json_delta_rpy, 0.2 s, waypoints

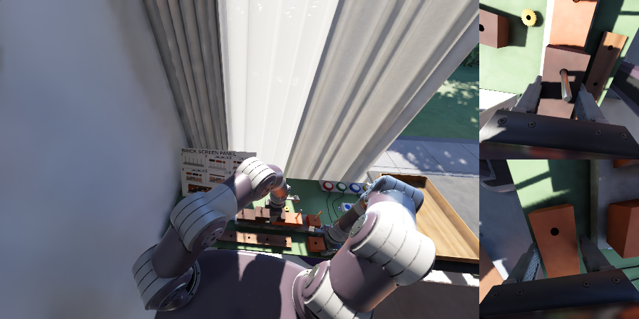R 292 -358 30, 0 0 -100, 100 5 0, 68. L 387 -113 99, 0 -1 -100, -100 -3 0, 55. Base. Camera 21 6 888, 66 8 -74, 12 -99 0

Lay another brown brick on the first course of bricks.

{"right": {"position": {"x": 0.0, "y": 0.1, "z": 0.3}}, "left": {"position": {"x": -0.3, "y": 0.6, "z": -0.4}, "rotation": {"roll": -0.1, "pitch": 0.0, "yaw": 0.0}, "grip": 0.47}, "base": {"forward": 0.1, "left": -0.1, "turn_left": 0.0}}
